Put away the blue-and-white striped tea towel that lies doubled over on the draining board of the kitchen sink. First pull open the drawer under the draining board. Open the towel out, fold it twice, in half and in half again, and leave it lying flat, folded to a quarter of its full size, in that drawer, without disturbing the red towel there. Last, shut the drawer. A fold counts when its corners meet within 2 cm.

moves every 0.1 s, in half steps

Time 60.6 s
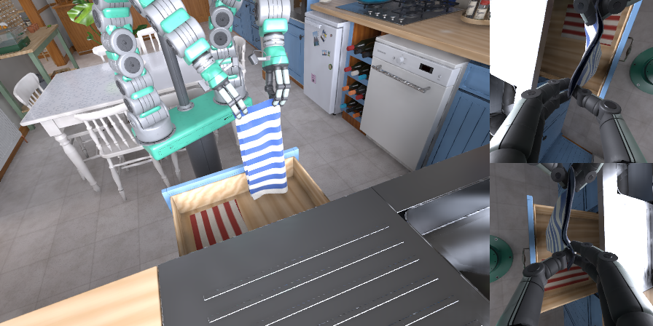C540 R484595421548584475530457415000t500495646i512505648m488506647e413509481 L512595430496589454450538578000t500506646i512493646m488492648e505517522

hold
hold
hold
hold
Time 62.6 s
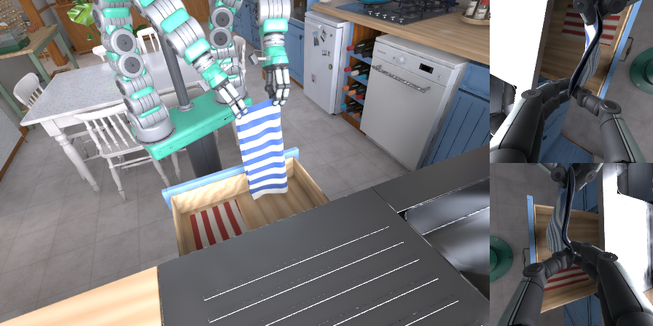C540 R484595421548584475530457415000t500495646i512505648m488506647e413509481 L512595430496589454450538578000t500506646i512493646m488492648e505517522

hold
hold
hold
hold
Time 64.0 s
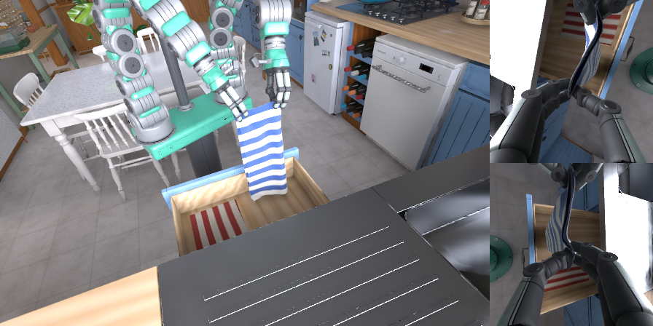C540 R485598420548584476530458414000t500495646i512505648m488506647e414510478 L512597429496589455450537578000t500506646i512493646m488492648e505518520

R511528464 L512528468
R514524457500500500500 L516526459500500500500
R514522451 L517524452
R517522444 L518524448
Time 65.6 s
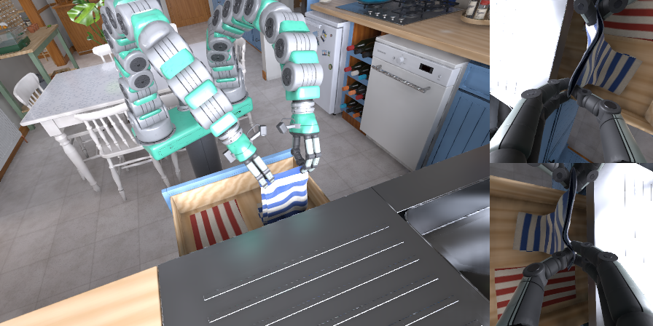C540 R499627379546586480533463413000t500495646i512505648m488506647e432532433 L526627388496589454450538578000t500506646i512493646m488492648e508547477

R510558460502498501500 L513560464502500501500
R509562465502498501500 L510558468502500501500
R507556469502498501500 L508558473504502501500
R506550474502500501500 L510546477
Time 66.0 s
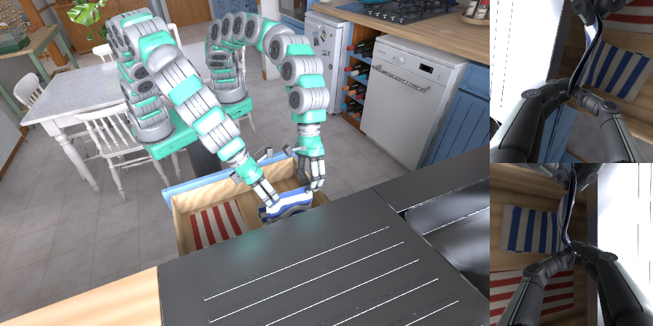C540 R501639372546587483535465413000t500495646i512505648m488506647e436541423 L528639381495590457450535579000t500506646i512493646m488492648e507559466

R505538480502500501500 L508538482
R503524487 L505524488500500500500e494528485
R500512492
L502502499
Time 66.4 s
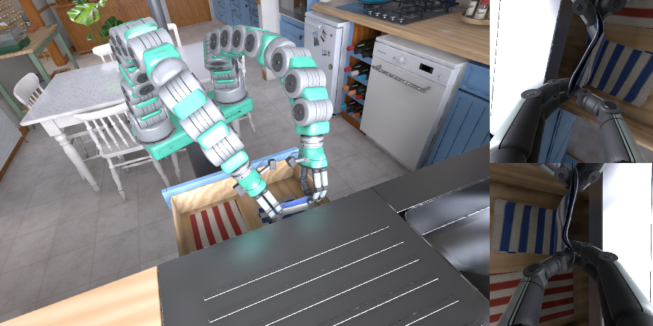C540 R502645369545588484535466412000t500495646i512505648m488506647e438546419 L529645378495590457450535579000t500506646i512493646m488492648e506565462

hold
hold
hold
hold
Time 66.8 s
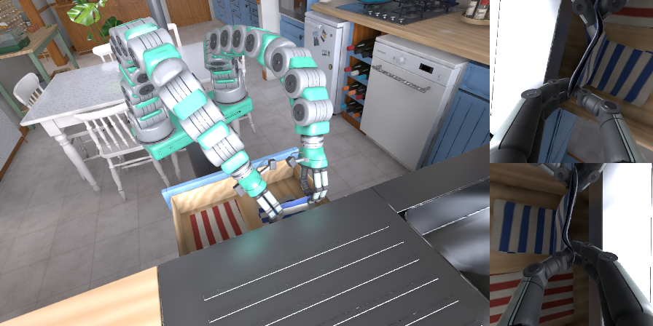C540 R502645369545588484535466413000t500495646i512505648m488506647e438546419 L529645378495590457450535579000t500506646i512493646m488492648e506565463

hold
R497492503 L498492507
R496482509 L497482511
R494466516498500499500 L495464520498498501500
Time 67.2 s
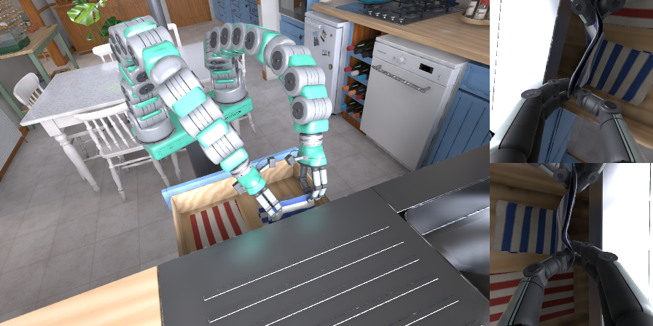C540 R502643370545588484535466413000t500495646i512505648m488506647e437544420 L529643379495590457450535579000t500506646i512493646m488492648e506563464

R490450525 L493448529498498499500
R488438534496502499500 L489438538498500499500
R486436541496502499500 L486436543498500499500
R483436548 L486432549
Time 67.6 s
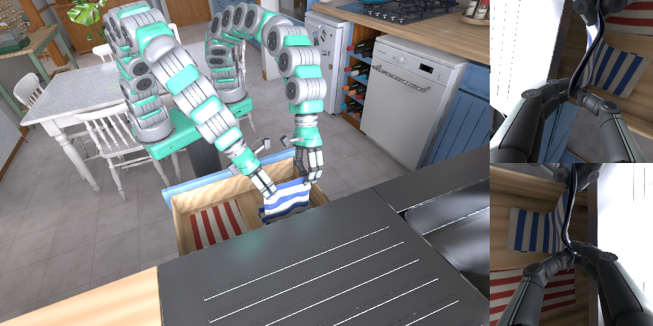C540 R499631377546587481533463413000t500495646i512505648m488506647e433535430 L527631386497589455450537578000t500506646i512493646m488492648e507551474

R480434551498500499500 L483434556
R481436554498500499500 L483436560
R480440559 L481438563
R481446561500500500500 L481442563500500500500
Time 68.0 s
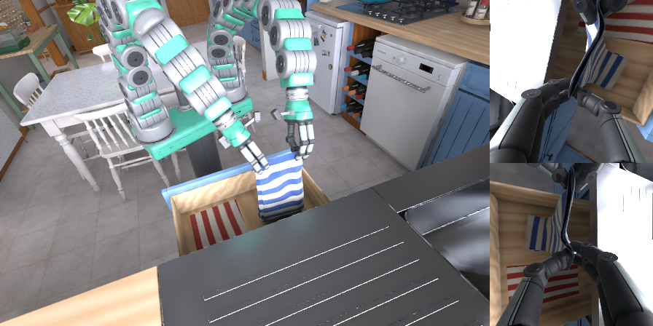C540 R495618389547586479532461414000t500495646i512505648m488506647e427524443 L522618398497589455450538578000t500506646i512493646m488492648e508537488

R480444559498500499500 L483442562
R482448556498502499500 L483448560
R482450556498502501500 L482450558
R482458552498500501500 L485454553
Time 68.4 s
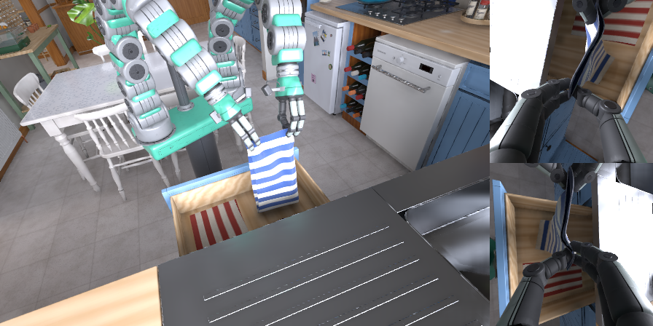C540 R491607401548585477531459414000t500495646i512505648m488506647e421516458 L518607410497589454450538577000t500506646i512493646m488492648e507527501

R485460547 L486458549
R486464543498500501500 L487464547
R487470538 L488470542
R487476538 L490476540e503484545
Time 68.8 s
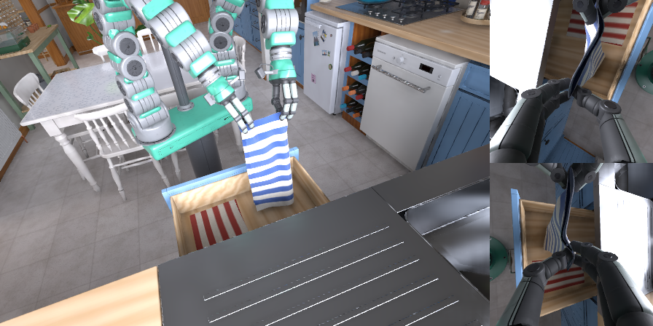C540 R488600411548584475530457415000t500495646i512505648m488506647e417512470 L515600420497589454450538577000t500506646i512493646m488492648e506521512

R487484538500500500500 L490482540
R489492536 L487490538
R488494532 L489494538502500501500
R489494530e493496529 L492496533
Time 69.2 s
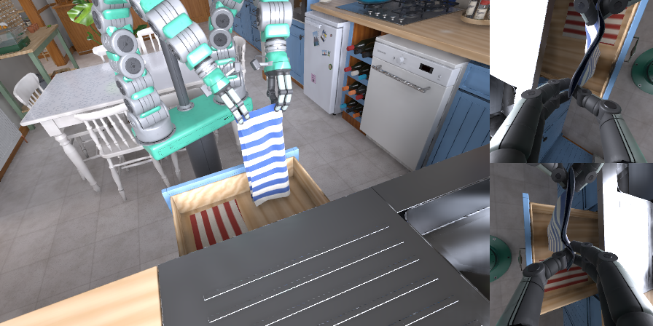C540 R485597419548584475530457415000t500495646i512505648m488506647e413510477 L512597427497589455449538578000t500506646i512493646m488492648e505518520

R492498525502498499500e496498524 L493498529
R494500518e496498516 L494500524502502501500
R495502514e496498509 L496502517
R498502509501500502500e499500504 L499504511
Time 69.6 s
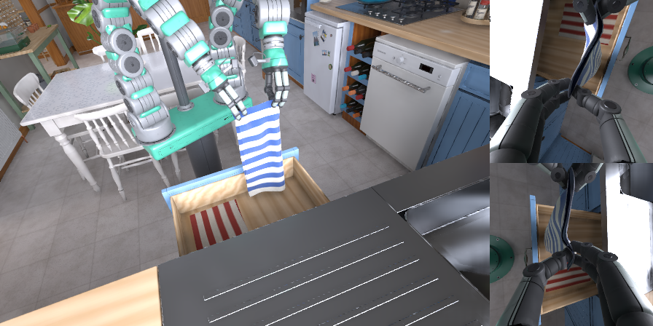C540 R484597423549584476530458414000t500495646i512505648m488506647e412510482 L511597432496589455450537578000t500506646i512493646m488492648e505517524

R499502504 L500504508
R499502502 L500502506
hold
hold
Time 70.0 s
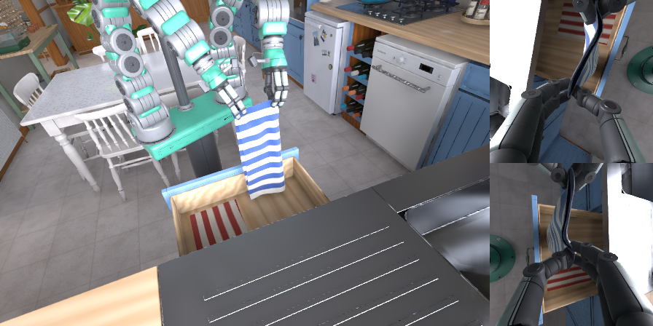C540 R483597424548584476530458414000t500495646i512505648m488506647e412510482 L511597433495589456450536578000t500506646i512493646m488492648e506517524

hold
hold
hold
hold
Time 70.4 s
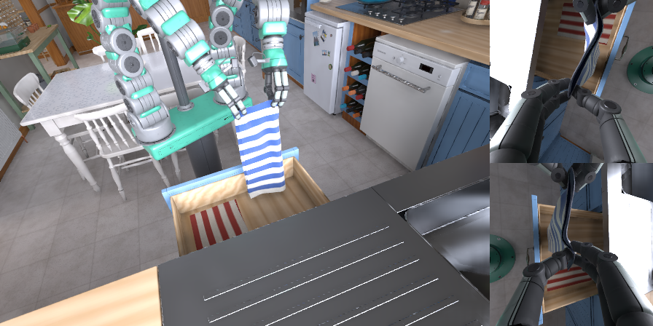C540 R483597424548584476530458414000t500495646i512505648m488506647e412510482 L511597433495590456450536578000t500506646i512493646m488492648e506517524

hold
hold
hold
hold
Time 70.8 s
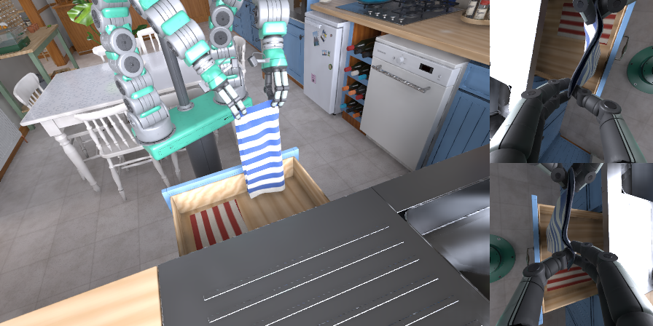C540 R483597424548584476530458414000t500495646i512505648m488506647e412510482 L511597433495590456450536578000t500506646i512493646m488492648e506517524

hold
hold
hold
hold
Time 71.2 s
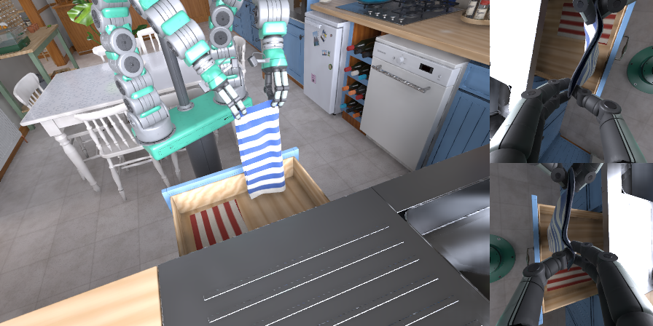C540 R483597424548584476530458414000t500495646i512505648m488506647e412510482 L511597433495590456450536578000t500506646i512493646m488492648e506517524

hold
hold
hold
R501506496 L502504499
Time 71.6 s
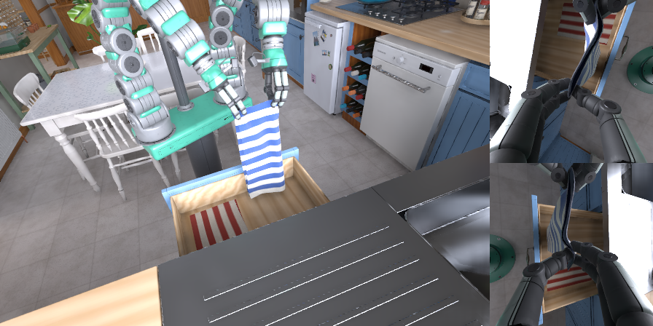C540 R483597424548584476530458414000t500495646i512505648m488506647e412510482 L511597433495590456450536578000t500506646i512493646m488492648e506517524

R502510493501498502500 L503510495502500499500
R503518487502498501500 L503516489
R505522478 L506522482502500501500
R508524469 L509524473
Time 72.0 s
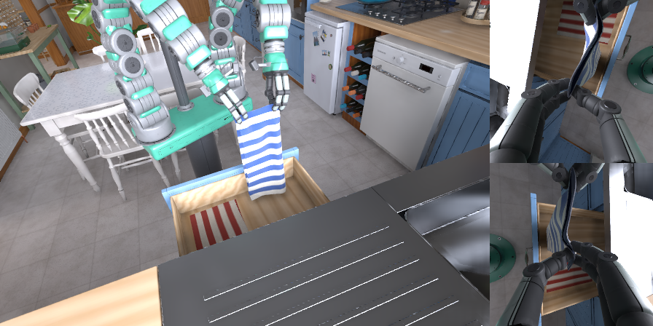C540 R484600422548585477531460414000t500495646i512505648m488506647e413511478 L511600431495590457450535579000t500506646i512493646m488492648e506519521

R513522462501498502500 L514522465
R515518455 L516516457
R516514448500500500500 L516512450498500499500
R516512442 L517512446
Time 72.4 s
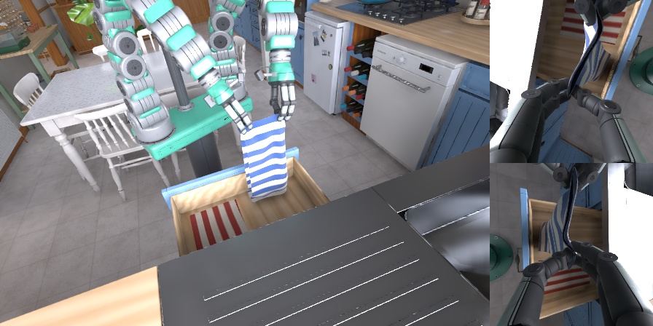C540 R487604413547585478532460414000t500495646i512505648m488506647e417513469 L515604422495590457450535579000t500506646i512493646m488492648e508523511

R518510442498500499500 L517510446495498497500
R517510440 L518510444
R517514440 L518514444495498497500
R518518442 L517518446495500497500
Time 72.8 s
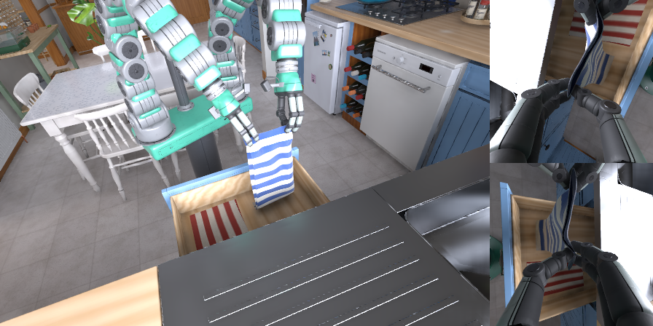C540 R491607401547585478532460414000t500495646i512505648m488506647e422516458 L518607410496589455449537578000t500506646i512493646m488492648e508528501

R517522444 L518520448
R515532447 L518530450
R515538447 L517538452498498499500
R516542448500500500500 L517542452498498499500
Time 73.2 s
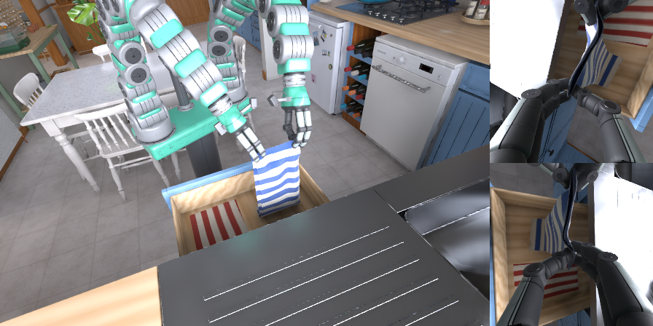C540 R495613390547585478532460414000t500495646i512505648m488506647e426522447 L522613399497588453449539577000t500506646i512493646m488492648e508534490

R514550451 L515550455
R513556453502500501500 L514554457500500500500
R513558453502498501500 L516556457500500500500
R511560456502498501500 L514558457502500499500
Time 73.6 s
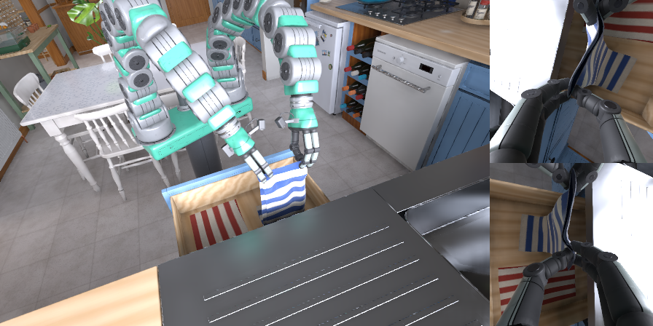C540 R498624380547586480533462413000t500495646i512505648m488506647e431530435 L526624389497589454449539577000t500506646i512493646m488492648e508545479

R512558458502498501500 L513558462502500501500
R509560463502498501500 L510560468502500501500
R508562469502498501500 L509560473502502501500
R508556473502500501500 L510556475502502501500e492558461
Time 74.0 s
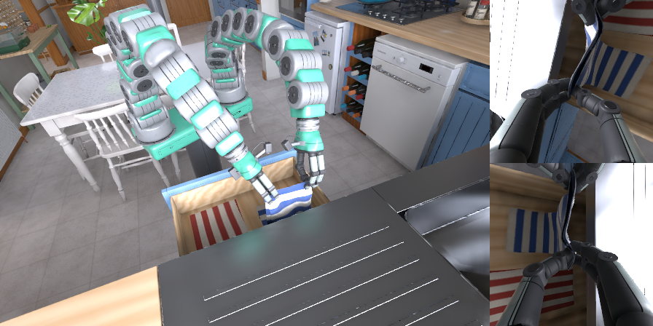C540 R500635373546587482534464413000t500495646i512505648m488506647e435539425 L528635383496589456449536578000t500506646i512493646m488492648e507556468

R506552476503498503500 L509546477502500501500
R503540481502498501500 L504536484
R503524487 L504522491
R500512492500500500500 L503512495500500500500
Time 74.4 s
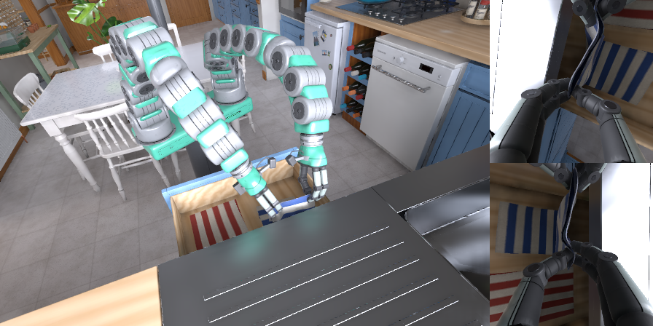C540 R502644369545588484535466413000t500495646i512505648m488506647e437546419 L529644378495590457450535579000t500506646i512493646m488492648e505565463

hold
hold
hold
hold
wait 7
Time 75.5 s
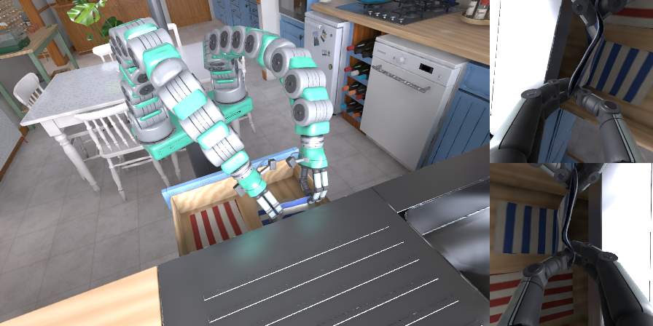C540 R502645369545588484535466413000t500495646i512505648m488506647e438546419 L529645378495590457450535579000t500506646i512493646m488492648e505565462

R500506506 L503504510502500501500
R500512516498500501500 L503510518504500501500
R500522531496502499500 L504520530505502503500
R500528541 L504528540507502504500
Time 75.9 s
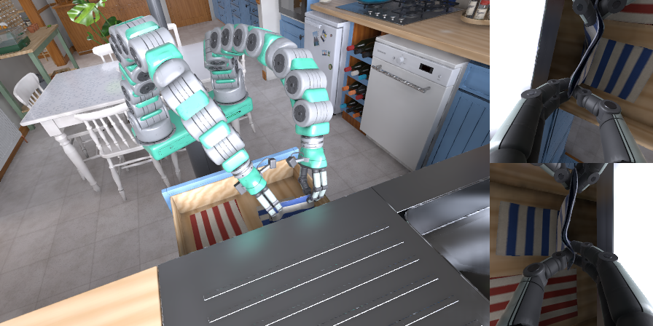C540 R502648374546587482534464413000t500495646i512505648m488506647e438546421 L530648382493591460450532580000t500506646i512493646m488492648e507565464

R497536550 L502534547507502504500
R492540550 L496538549507502504500
R488546551502498501500 L490542550507502504500
R485550547505498503500 L488546551507502502500
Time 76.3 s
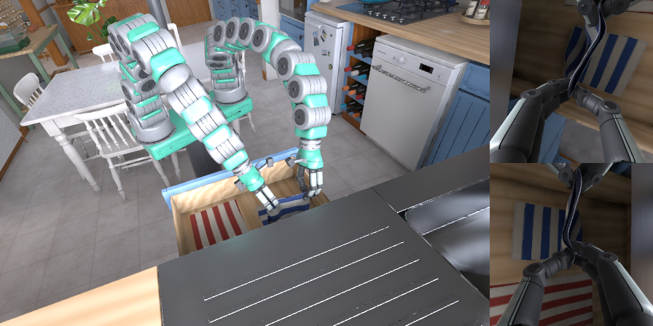C540 R500657384546587483534465413000t500495646i512505648m488506647e437548424 L528657392490593464450527582000t500506646i512493646m488492648e511565469

R485552545507496504500 L486550551509504502500
R483554546507496504500 L487548547507502504500
R484552543505498505500 L487550545507502504500
R485548539505498503500 L488546542505502503500
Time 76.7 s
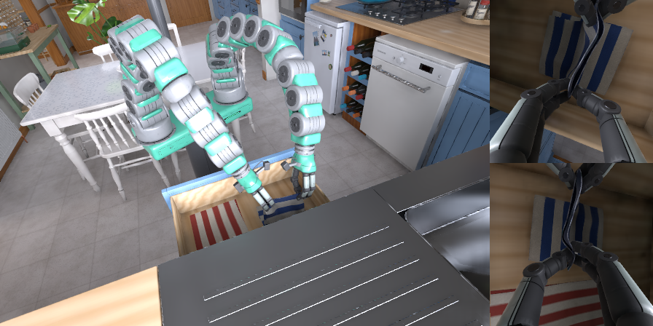C540 R497667394543589488537470412000t500495646i512505648m488506647e437553424 L525668402488594469451521585000t500506646i512493646m488492648e515567473

R488546534505498503500 L489544538505502503500
R490546532 L492540531
R490540525502498501500 L494536526502500501500
R490534519 L493532522502500501500
